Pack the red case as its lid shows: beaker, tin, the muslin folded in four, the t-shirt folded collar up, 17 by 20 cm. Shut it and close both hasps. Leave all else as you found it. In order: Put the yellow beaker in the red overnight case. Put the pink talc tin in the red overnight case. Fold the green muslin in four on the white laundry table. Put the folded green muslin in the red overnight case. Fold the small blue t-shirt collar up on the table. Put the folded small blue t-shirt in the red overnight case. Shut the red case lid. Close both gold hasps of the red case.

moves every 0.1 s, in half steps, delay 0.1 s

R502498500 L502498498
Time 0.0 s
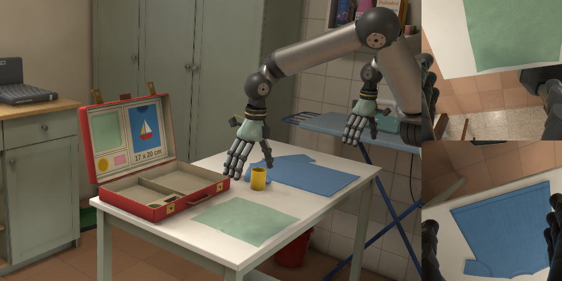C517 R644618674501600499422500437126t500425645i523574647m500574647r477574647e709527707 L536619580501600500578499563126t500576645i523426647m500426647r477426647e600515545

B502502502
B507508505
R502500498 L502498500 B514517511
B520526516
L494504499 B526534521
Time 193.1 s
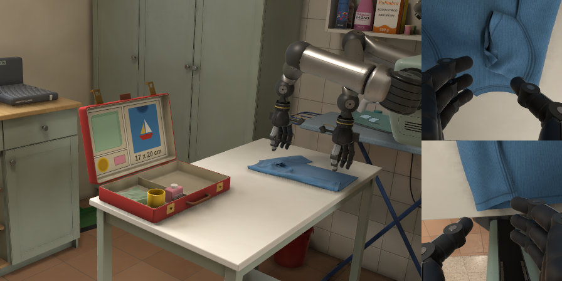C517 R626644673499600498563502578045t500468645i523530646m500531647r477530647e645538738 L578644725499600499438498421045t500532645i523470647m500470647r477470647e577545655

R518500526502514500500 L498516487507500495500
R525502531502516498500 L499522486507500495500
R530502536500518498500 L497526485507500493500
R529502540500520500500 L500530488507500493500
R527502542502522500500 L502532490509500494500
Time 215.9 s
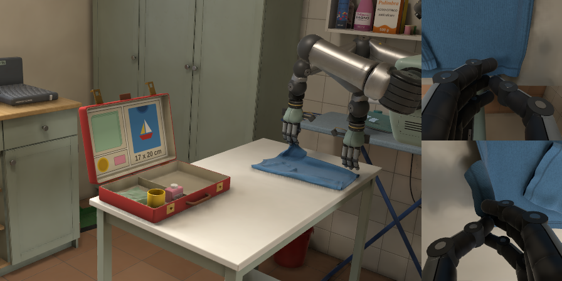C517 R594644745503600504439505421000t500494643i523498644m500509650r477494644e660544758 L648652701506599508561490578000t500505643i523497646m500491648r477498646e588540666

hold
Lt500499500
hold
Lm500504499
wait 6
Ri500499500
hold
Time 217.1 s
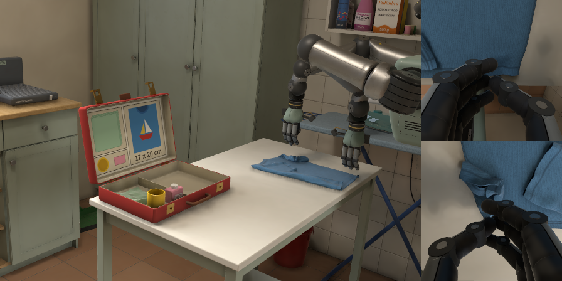C517 R594644745503600504439505421000t500496641i523498644m500507649r477494644e660544758 L648652701506599508561490578000t500505643i523497646m500491648r477498646e588540666

hold
Rm500490494r500504500
Rt500505498i500501500
hold
Rt500500501i500503501m500493496r500504502
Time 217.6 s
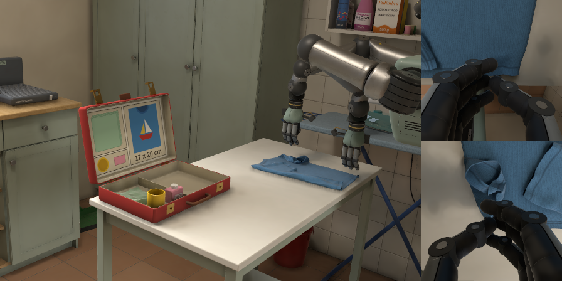C517 R594644745503600504439505421000t500497641i523497644m500508648r477497643e660544758 L648652701506599508561490578000t500505643i523497646m500491648r477498646e588540666

Rt500495503i500505502m500495498r500505503
Rt500495502 L502498500t500504501i500496500m500499499r500495500
Rm500495498r500503501 L506498503498500502500t500514502i500486501m500490500r500486501
L507500507497500504500t500521501i500479500m500485499r500482500
L508500512495500503500t500520501m500484500r500484500
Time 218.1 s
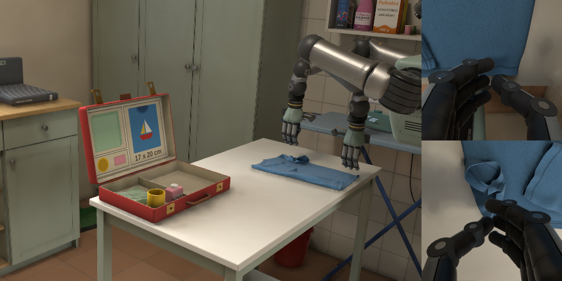C517 R594644745503600504439505421000t500493643i523502646m500507648r477502646e660544758 L649652703505600507562491578012t500515645i523487647m500485647r477488647e590540667

L512500514495500505500t500513500i500488500r500487500
L513502517495500505500m500495500
L513504517493500505500
L511506516493500507500
L511510516493500507500t500499500m500500499
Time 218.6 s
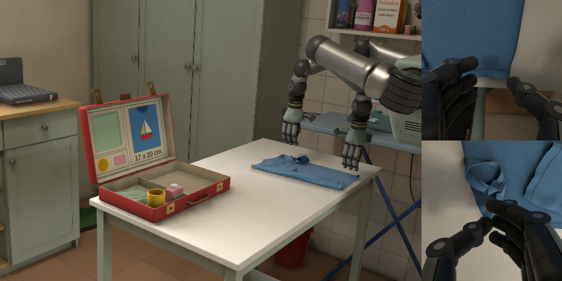C517 R594644745503600504439505421000t500492643i523502646m500507648r477502646e659544758 L652653707501600501562499579035t500527645i523476647m500475647r477475647e598541674

L509512516493500505500t500499500
Rm500496498 L508516514495500505500
R500498498 L506520509497500504500
Rt500501500 L504524503
Rm500496498 L500524500e497528504
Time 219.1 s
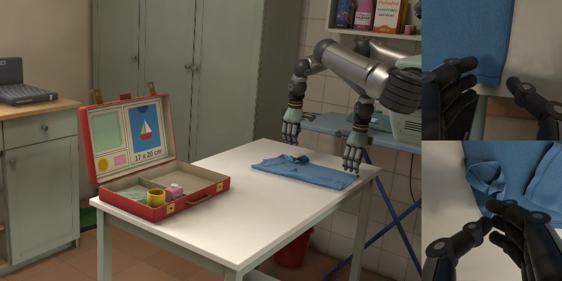C517 R595644745503600504439505421000t500492643i523502646m500506648r477502646e659544758 L653658711497600496562505579034t500527645i523475647m500475646r477475647e605545678

L500522498500500500500e495532503
L498518498e495532503
L501512496e496520501
L501508496e496512499
L500504498
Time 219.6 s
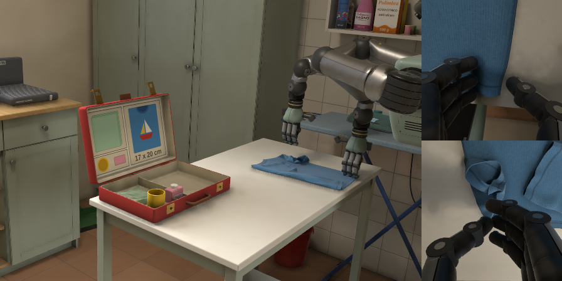C517 R594644745503600504439505421000t500493643i523502646m500506648r477502646e660544758 L653663711497600496562505579034t500526645i523475647m500475646r477475647e604551679

hold
Lt500501501
hold
Rt500500501 Lr500501500
R503500496t500495501i500505501m500501499r500505501 Lt500502501
R503502494t500486501i500516501m500510499r500516501
R505506493498500502500t500481502i500522501m500514500r500522501
R506508491t500482501m500519500
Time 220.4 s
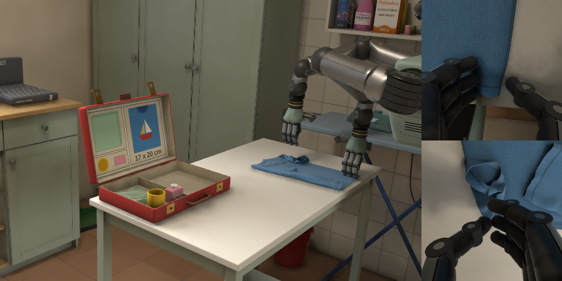C517 R595644744503600504439505421006t500486644i523510647m500510647r477510647e660545758 L654663711497600496562505579033t500526645i523475647m500475646r477475647e604551679

R508512489497500504500i500513500r500513500
R508514487495500503500 Lt500503501
R508516489495500503500
R508518491i500502500r500502500
R507520493498500502500
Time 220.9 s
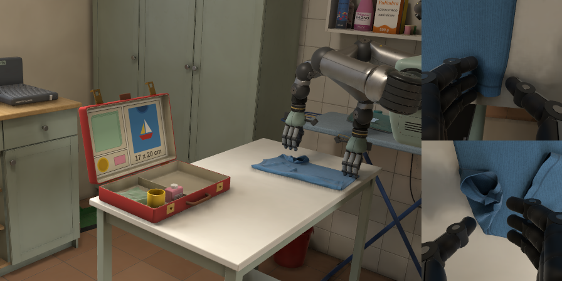C517 R597648742500600500439500421037t500471645i523526647m500527647r477526647e662548761 L654663711497600496562505579033t500526645i523475647m500475646r477475647e604551679

R503520494
R503520496500500502500 Lt500503501
R503520496500500502500 Lt500504501
R503520496
R500520498
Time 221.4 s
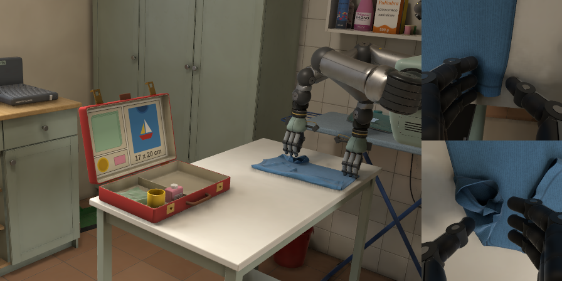C517 R598654741499600499439499421038t500471645i523527647m500527647r477527647e663551762 L653663711497600496562505579034t500526645i523475647m500475646r477475647e604551679

R500520498
R500520498
R500518498 Lt500504501
R500514498
R500510498 Lr500499500
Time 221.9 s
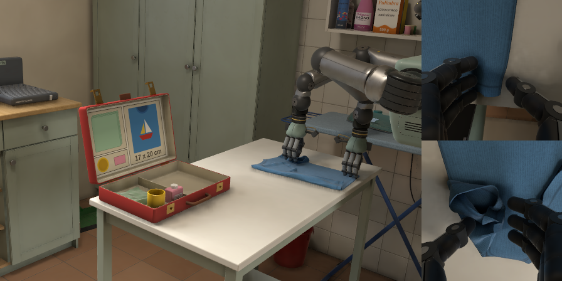C517 R598660741499600499439499421038t500471645i523527647m500527647r477527647e662555762 L653663711497600496562505579034t500526645i523475647m500475646r477475647e604551679

R500506498e493500495
R500502498 Lr500499499
hold
Lt500505501
Lr500500501
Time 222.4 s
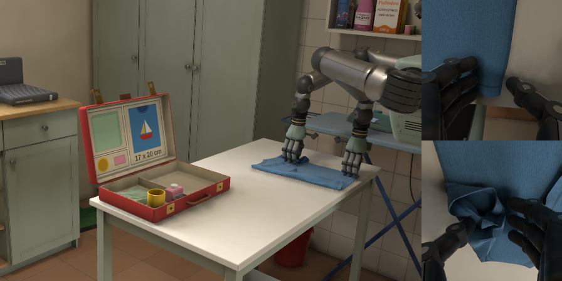C517 R598662741499600499439498421038t500471645i523527647m500527647r477527647e662555761 L653663711497600496562505579034t500526645i523475647m500475646r477474646e604551679

Rt500502500i500498500m500498500r500498500 Lt500501501i500502500m500501501r500500501
Rt500505500i500495500m500494500r500495500 Lt500496501i500505500m500504501r500503501
Rr500494500 Lt500496500i500505500m500505500r500505500
Rt500505500i500495500m500494500r500494500 Lt500495500i500506500m500506500r500505500
R500500498t500505500i500495500m500494500r500494500 Lt500494500i500506500m500506500r500505500
Rt500505500i500495500m500494500r500494500 Li500506500m500506500r500505500
Rt500505500i500495500m500494500r500494500 Lt500495500i500506500m500506500r500505500
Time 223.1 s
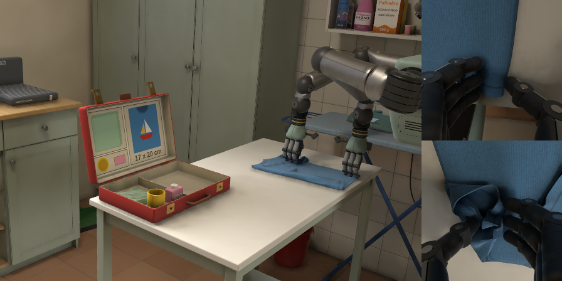C517 R598662741499600499439498421024t500477645i523520647m500519647r477519647e662555762 L654663711498600496562504579023t500522645i523482647m500481647r477480647e604551679

Rt500505500i500494500m500494500r500494500 Lt500495500i500506500m500506500r500505500
Rt500505500i500494500m500494500r500494500 Lt500495500i500506500m500506500r500505500
Rt500505500i500494500m500494500r500494500 Lt500495500i500506500m500506500r500505500
Rt500505500i500494500m500494500r500494500 Lt500495500i500506500m500506500r500505500
Rt500505500i500494500m500493500r500494500 Lt500495500i500506500m500506500r500505500
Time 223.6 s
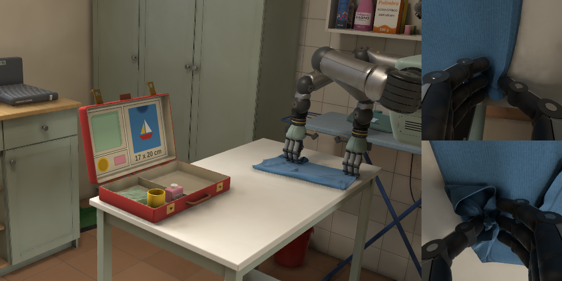C517 R598662741499600499439498421010t500483645i523512647m500511647r477511647e662555761 L653663711497600496562505579010t500516645i523490647m500489647r477487646e604550679

Rt500506500i500494500m500493500r500494500 Lt500495500i500506499m500506499r500505500
Rt500506500i500494500m500493499r500494500 Lt500495500i500506499m500506499r500505500
Rt500506500i500494500m500493499r500494500 Lt500495500i500506500m500506500r500505500
Rt500507499i500494499r500495499 Lt500494500r500504500
Rt500506498i500498499m500494498r500497499 Lm500501499r500504500
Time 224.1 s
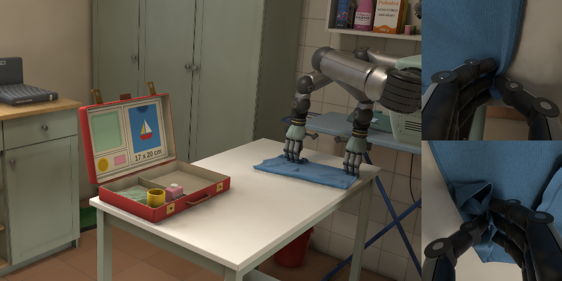C517 R598662741499600499439498421002t500487646i523504647m500507649r477503647e662555761 L653663711497600496562505579000t500512646i523497647m500494647r477494646e604550679

R500498498t500511495i500496498m500490496r500495498 Lt500499499m500501499r500505500
Rt500516492i500494497m500487494r500493497 Lt500496498i500502499m500504498r500499500
Rt500517492i500494497m500486494 Lt500492497i500504498m500507498r500501499
Lt500487495i500506497m500509497r500503498
Lt500484493i500507497m500511496r500505498
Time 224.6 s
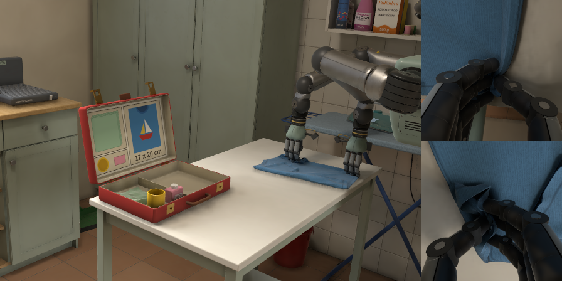C517 R598662741499600499439498421001t500490645i523498644m500508649r477496645e662555762 L654663711497600496562505579000t500511646i523500646m500493647r477497646e604550679

Ri500499500 L499504496
hold
L497504493
hold
L497504493
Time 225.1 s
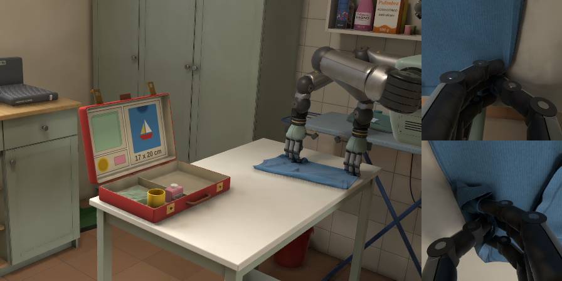C517 R598662741499600499439498421001t500490645i523497644m500509649r477495644e662555762 L654663711497600496562505579000t500510646i523505644m500493647r477501645e604550679

L495504493
L496504491
hold
L497504493
L497504493
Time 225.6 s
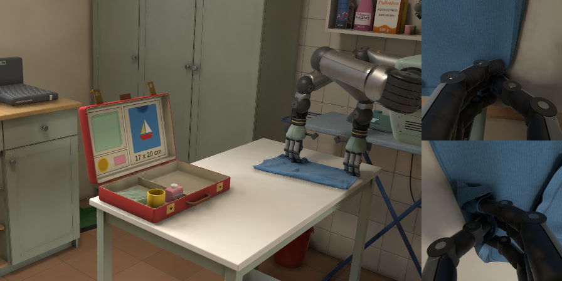C517 R598662741499600499439498421001t500490645i523497644m500509649r477495644e662555762 L653663710497600496562505579000t500510646i523506644m500493647r477501644e603550678

L496504491
hold
L497504493
hold
L497504495
hold
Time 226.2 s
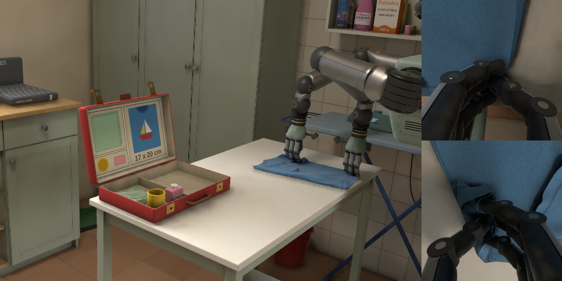C517 R598662741499600499439498421001t500490645i523497644m500509649r477495644e662555762 L652663710497600496562505579000t500510646i523506644m500493648r477501644e603550678

L497502495
hold
L499500496
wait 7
R500494498 L499496496
R500486498 L499490496502498498500
R499480496 L499486496505498497500
R497474495500498498500 L499484494505498497500
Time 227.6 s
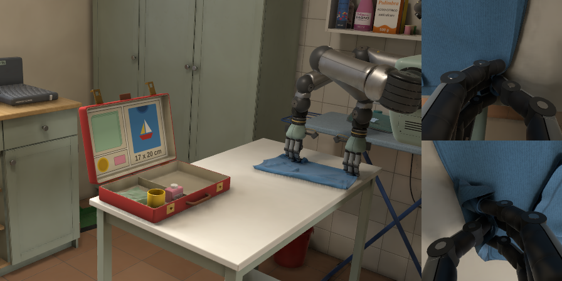C517 R598660741499600499439498421001t500491645i523497644m500509649r477495644e662553762 L652661709498600497561504579000t500509645i523506644m500492648r477501644e601549677

R495468495502498498500 L499482494507496497500
R493462493502498498500 L497482493507496495500
R493462493503496496500 L496484491507496493500
R489462492503496496500 L496486489507496493500
R486464487505496497500 L494488489507496493500
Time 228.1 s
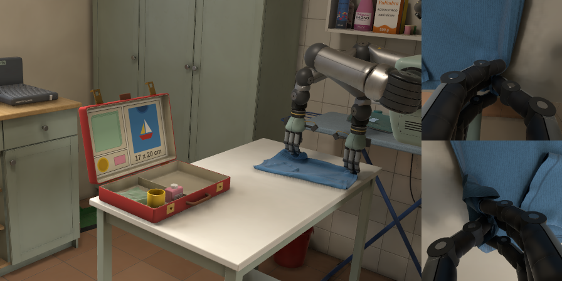C517 R596651740501600500441501419001t500491645i523497644m500509649r477495644e660548759 L651657708502600503558496581000t500509645i523506644m500492648r477501644e594547672

R485468483505496497500 L494488489507498495500
R482476476505496497500 L494488487507498495500
R478484474505496495500 L492490486507498493500
R480492474505498495500 L492492486505498493500
R482494474505498497500 L494494489505498495500
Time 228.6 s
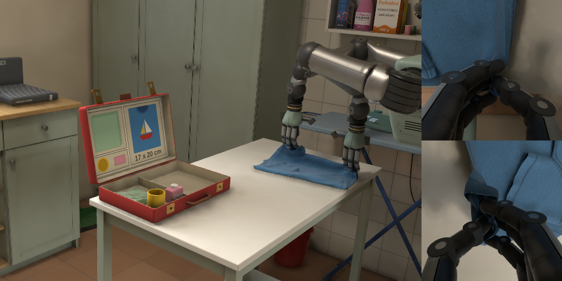C517 R591645735504600505444506418001t500491645i523497644m500509649r477495644e653545752 L650654705508599510556488582000t500509645i523506644m500492648r477501644e587546666

R489496482e478492474 L498496491
R492498488502500500500e484488477 L499498494502500498500
R497498495502500500500
L500498498
hold
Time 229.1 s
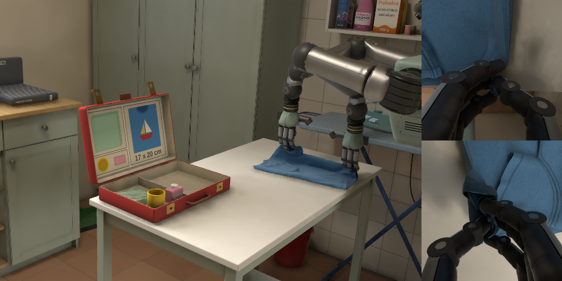C517 R588644732505600507444509417001t500491645i523497644m500509649r477495644e650543747 L649654704510599512555485582000t500509645i523506644m500492648r477501644e585547664

hold
hold
hold
R499500494 L499498496502500498500
R496504489502500498500 L497498493
R491508484503498496500 L496500489505500497500
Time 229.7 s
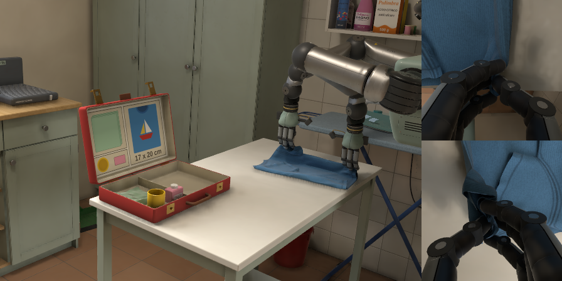C517 R588645731506600507444509417001t500491645i523497644m500509649r477495644e649544746 L648654704510599513555483582000t500509645i523506644m500492648r477501644e583547663

R488512479505498497500 L492500486505498495500
R484516475505498497500 L489502484507498495500
R483522472507498495500 L489504482507498493500
R484526475507498495500 L490508480507498493500
R488530477507498495500 L488510477507498493500
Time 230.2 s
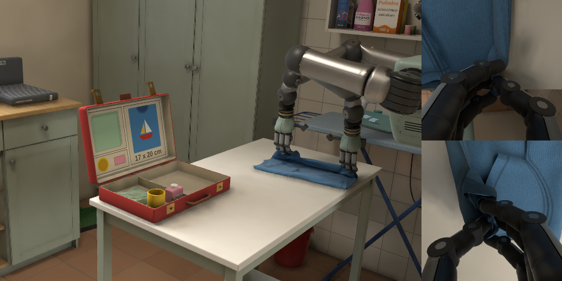C517 R584651725510599512446515417001t500491645i523497644m500509649r477495644e642548736 L645655700515597519552475582000t500509645i523506644m500492648r477501644e576549656

R491528484507498495500 L492512480507498493500
R494524489505498497500 L493514484505498495500
R496516491502498498500 L496512489505500497500
R499512494502498498500 L497508493
L501504496
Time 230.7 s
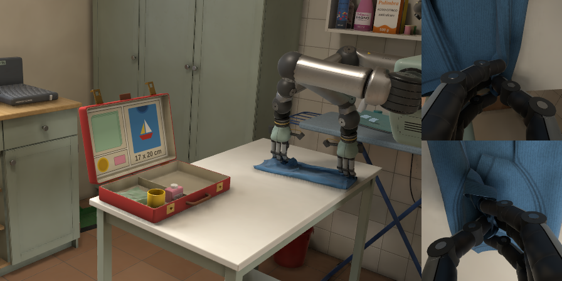C517 R582657722513598516448520417001t500491645i523497644m500509649r477495644e637553729 L643658696519595524551469581000t500509645i523506644m500492648r477501644e571554649

R502500500
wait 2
R502498498
hold
L502500500
L504500503
hold
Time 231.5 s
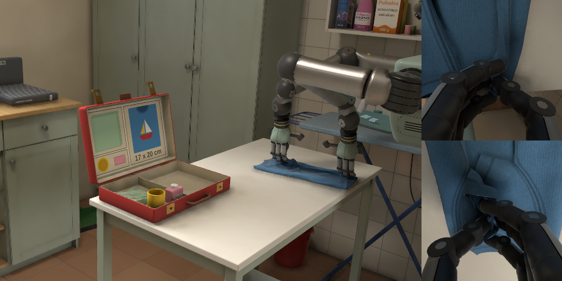C517 R582657722513598516449521417001t500491645i523497644m500509649r477495644e637553728 L643658696519595524551469581000t500509645i523506644m500492648r477501644e571554649

L502498500
hold
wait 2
R502498500498500502500t500510495i500503501m500488495r500503501 L502498498498498502500t500490494i500497500m500509496r500498500
R502498500495500505500t500496499i500516503m500503498r500516503 L502496500495498503500t500503498i500484503m500497498r500486502
R504498501495500505500t500480500i500530503m500516498r500532503 L502496500493500505500t500518500i500475503m500483499r500473503
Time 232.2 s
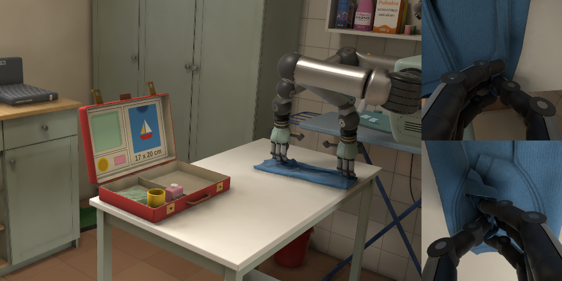C517 R582657722512598515449519416001t500491645i523498644m500509649r477496644e638553730 L643658696518596523550471581000t500509645i523505644m500492648r477500644e572553651

R506496501495500505500t500476500i500533502m500522498r500535502 L504498501493500507500t500523500i500472502m500485499r500476502
R504496499493500505500t500476500m500520498 L502498500493500507500t500522501m500483500r500483501
R502498500493500505500t500486500m500514499 L502496500495500505500t500513500i500483500m500488500r500488500
R502500498495500505500m500506499 L500496498495500505500i500490500
R504498499495500505500t500498500 L502496498493500505500
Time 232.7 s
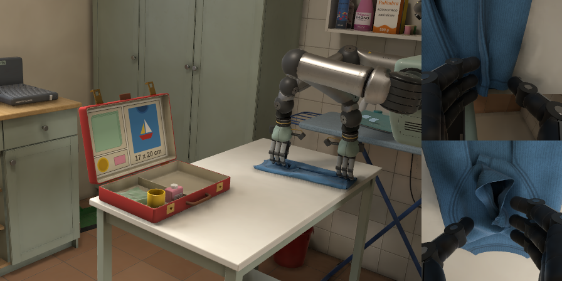C517 R582657722508599510448512416047t500466645i523532647m500531647r477532647e641553736 L643658696513598517551478583041t500531645i523474647m500472647r477473647e576551655

R504496499493500505500 L502496500493500505500
R502498500493500505500 L502496500493500507500
R502498500495500505500 L504498501495500507500
R502498500495500505500 L502498498495500505500
R502498498493500505500 L502496498493500505500
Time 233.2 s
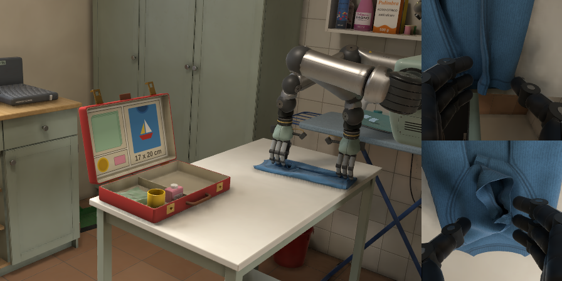C517 R582656722503600505447506415049t500465645i523533647m500533646r477533647e644552741 L643657696508599511552486584045t500532645i523470646m500470647r477469647e580549660

R502498498493500505500 L500496498493500505500
R504498499495500505500 L502498500493500505500
R504498499495500503500 L502498500495500505500
R502498500 L502496498497500504500
hold
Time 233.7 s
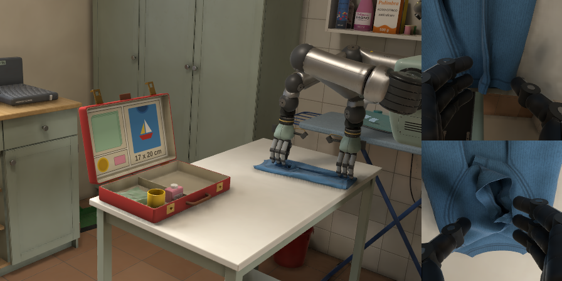C517 R582656722500600499447499415049t500465645i523533647m500533646r477533647e647553745 L643657696504600506553493585045t500532645i523470646m500470647r477469647e583547663

hold
L500500498
hold
hold
R502498498498500502500 L502500498498500502500
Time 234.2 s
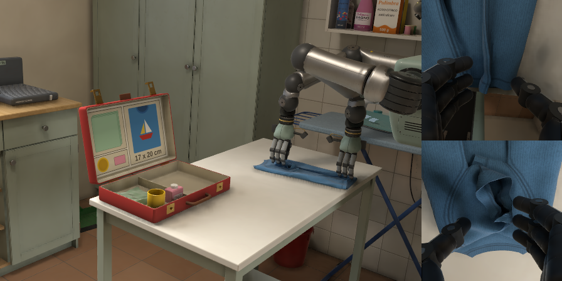C517 R582656722500600499447499415049t500465645i523533647m500533646r477533647e647553745 L643657696504600505553493585045t500532645i523470646m500470647r477469647e584547663

R505500497497500504500 L502502498497500504500
R507502497495500505500 L502502500495500503500
R507504497493500505500 L500502500495500505500
R509506498493500507500e517502519 L500504500493500507500
R507508493490500508500 L502506498493500507500e523496519
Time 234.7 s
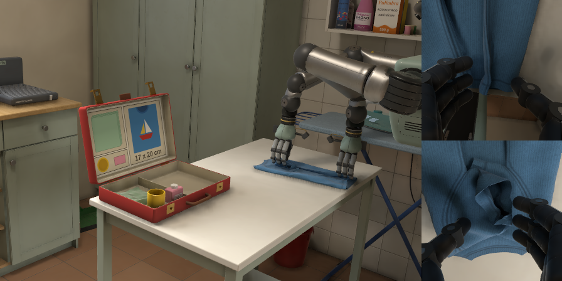C517 R583658722495600494447493415049t500465645i523533647m500533646r477533647e650553750 L643658696500600500553500585045t500532645i523470646m500470647r477469647e587547667

R503504486493500507500 L504506499493500507500
R494502479495500505500 L502504498491500506500
R485504471 L499506496491500506500
R482502468498500502500 L495506493493500507500
R480498468 L490504486493500507500
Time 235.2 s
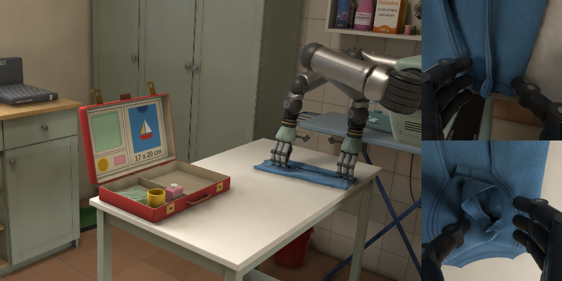C517 R581659716491599489448486416049t500465645i523533647m500533646r477533647e650555750 L643660695494600493553509584045t500532645i523470646m500470647r477469647e593547671

R479498470 L488504477493500507500
R480498468 L485502473
R480498468 L483500470
R480498468 L483498470
R482498468 L483500470
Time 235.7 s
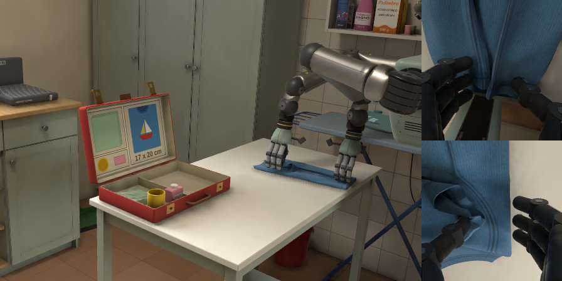C517 R575659708491599489448486416049t500465645i523533647m500533646r477533647e644557743 L639660689492599489552514584045t500532645i523470646m500470647r477469647e591547670

R482498468 L483500472
R481498470 L485496473
R481496470 L486490475
R483492470 L488484477
R488482475502498498500 L491478482502498498500
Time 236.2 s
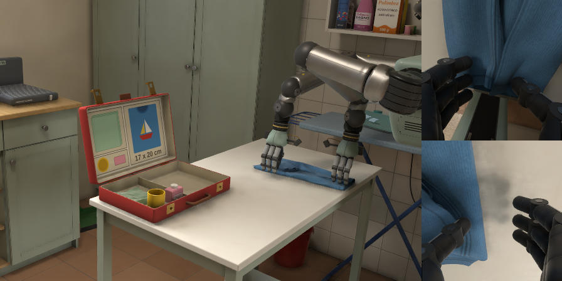C517 R570658699492599489448486416049t500465645i523533647m500533646r477533647e640558735 L634659682492599489552513584045t500532645i523470646m500470647r477469647e585545665

R493472480504496499500 L494472487505494497500
R501466486507494497500 L496470489507492497500
R508464491507492497500 L496474491505492497500
R513466496505490497500 L496478491505490497500
R518470499505490497500 L497480493505490497500
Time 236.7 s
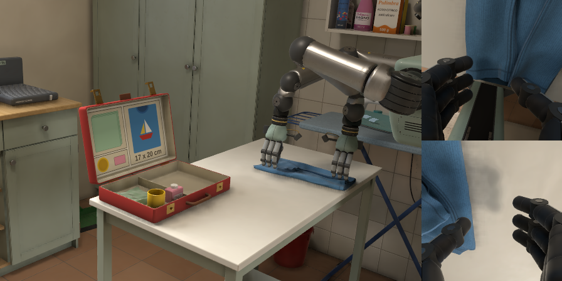C517 R570650696495600493453491412049t500465645i523533647m500533646r477533647e638552731 L632652679495600494547508588045t500532645i523470646m500470647r477469647e580541657

R518476503505490497500e503472496 L497486495502492498500
R518482503505492497500e502480498 L499490496502492498500
R514488503502494498500e504488503 L501494496
R512494502500496498500e502496502 L500496498502496500500
R507496503
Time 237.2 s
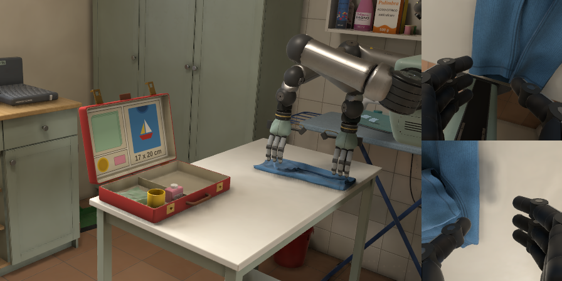C517 R574646697497600496459495409049t500465645i523533647m500533646r477533647e639547731 L631650678497600496541505591045t500532645i523470646m500470647r477469647e577539654

hold
hold
L502498498
R504498501500498500500t500502500i500498500m500499501r500498500 Lt500498500i500501500m500501500r500502500
R513496506502494500500t500501499i500499499m500500501r500499499 L501498496500494498500t500497499m500502499r500502499
R523496517502490500500t500505499i500497499m500498500r500497499 L497498493502488498500t500499500m500501500
